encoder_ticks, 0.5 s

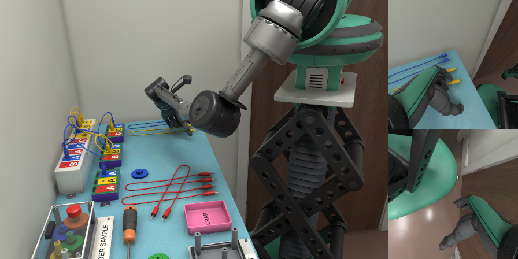R joints -3 21 -68 34 20 -20 51, -21 -270 450, -68 -6 -73, 73 -6 -68, 96, tips 15 -12 123, 21 106 124, 4 106 125, -13 107 122, -28 104 102. L joints 29 20 -44 82 63 -73 -13, 392 6 822, -48 -10 -87, -55 81 20, 47, tips 15 -5 124, 15 -89 124, 6 -44 74, -10 -40 66, -21 -39 60. Torso joints 349. Base. Camera -103 953 1319, 40 -81 -42, -90 -43 -3
2010,2292,1271,2440,2275,1820,2628,96,15,-12,123,21,106,124,4,106,125,-13,107,122,-28,104,102,2376,2278,1552,2985,2767,1221,1903,47,15,-5,124,15,-89,124,6,-44,74,-10,-40,66,-21,-39,60,349,0,0,2048

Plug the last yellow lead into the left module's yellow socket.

2010,2292,1271,2440,2275,1820,2628,96,15,-12,123,21,106,124,4,106,125,-13,107,122,-28,104,102,2383,2257,1544,2954,2761,1231,1896,39,15,-9,117,15,-83,114,6,-44,74,-10,-40,66,-21,-39,60,349,0,0,2048
